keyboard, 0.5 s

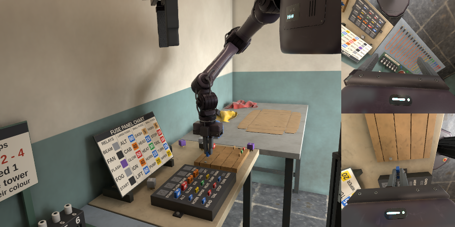R 132 413 1014, 0 100 0, 88 0 -48, 8. L -5 -17 536, 0 100 0, 16 0 -99, 110. Base. Camera 498, -1 24 97, 100 5 0

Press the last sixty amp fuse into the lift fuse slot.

R> a33 f8 s60 x8
